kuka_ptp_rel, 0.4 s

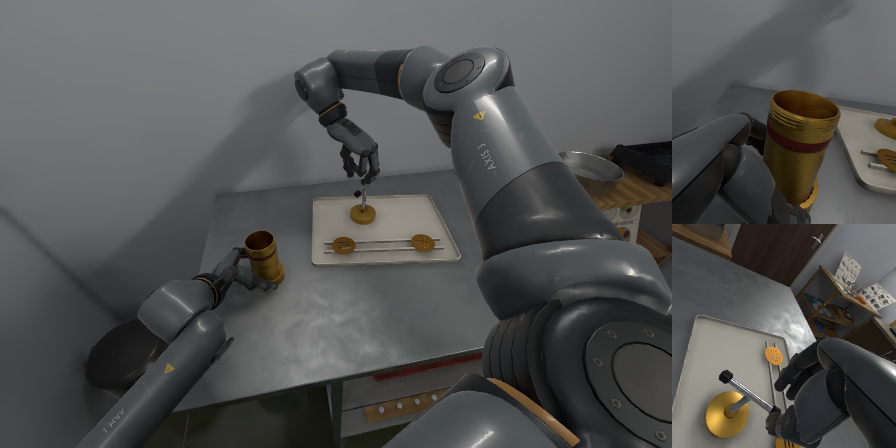R joints 102 57 -119 45 -68 114 -30, 578 -391 974, -1 1 -100, -89 -46 0, 26, tips 17 26 123, 25 68 125, 6 68 125, -13 40 67. L joints 28 28 -53 112 18 -47 83, 527 -111 842, -4 -72 -69, -99 9 -4, 63, tips 17 -6 123, 27 -83 125, 6 -89 125, -14 -43 57. Torso joints 570. Base. Head -32 42. Camera 120 -44 1331, 63 -39 -67, -53 -85 0

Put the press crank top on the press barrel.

R: PTP_REL {A1 -2.39, A2 -0.60, A3 -0.55, A4 -4.23, A5 -0.94, A6 -1.09, A7 -3.19}
R: GRIP(26.6)
L: PTP_REL {A1 -0.03, A2 0.00, A3 -0.01, A4 0.05, A5 -0.05, A6 -0.02, A7 0.01}
L: GRIP(48.0)
